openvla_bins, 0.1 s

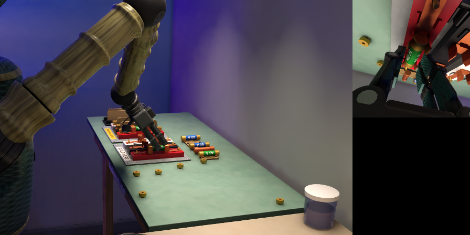R -65 89 1806, 53 76 38, -31 -25 92, 31. Base. Camera 621, 3 -97 -26

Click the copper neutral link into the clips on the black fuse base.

131 119 127 128 128 128 85 128 128 128
